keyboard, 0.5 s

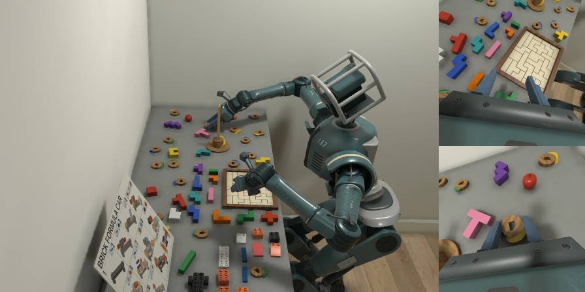R -10 1113 2126, -75 67 3, 4 0 100, 45. L 116 1020 1475, -24 71 66, 94 0 33, 62. Base. Camera 1135, 2 50 87, 100 -3 0

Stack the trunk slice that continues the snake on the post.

R> d2 r70 s41 q18 x10
